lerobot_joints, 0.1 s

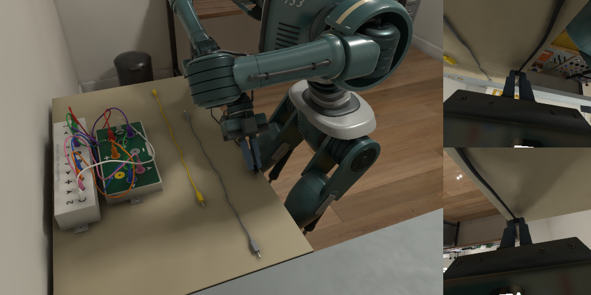R joints 84 55 -128 140 -123 109 4, 232 -344 28, -2 -68 -73, 100 -1 -1, 10. L joints 90 1 -125 120 -87 98 31, 231 138 26, 1 69 -72, -100 0 -1, 10. Torso joints 367. Base. Camera 540 736 634, -27 -72 -64, -94 35 -1
{"right_j1.pos": 84.4, "right_j2.pos": 54.8, "right_j3.pos": -128.5, "right_j4.pos": 139.8, "right_j5.pos": -123.3, "right_j6.pos": 109.3, "right_j7.pos": 4.5, "right_grip.pos": 9, "left_j1.pos": 89.7, "left_j2.pos": 0.9, "left_j3.pos": -124.7, "left_j4.pos": 120.3, "left_j5.pos": -86.5, "left_j6.pos": 98.4, "left_j7.pos": 30.5, "left_grip.pos": 9, "t1.pos": 366.8, "forward.pos": 0.0, "left.pos": 0.0, "turn_left.pos": 0.0}

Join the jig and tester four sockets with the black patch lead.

{"right_j1.pos": 90.2, "right_j2.pos": 57.4, "right_j3.pos": -122.2, "right_j4.pos": 141.1, "right_j5.pos": -116.2, "right_j6.pos": 107.8, "right_j7.pos": 0.1, "right_grip.pos": 0, "left_j1.pos": 94.1, "left_j2.pos": 4.8, "left_j3.pos": -119.7, "left_j4.pos": 123.4, "left_j5.pos": -85.1, "left_j6.pos": 97.6, "left_j7.pos": 32.5, "left_grip.pos": 0, "t1.pos": 367.0, "forward.pos": -0.1, "left.pos": 0.0, "turn_left.pos": 0.0}
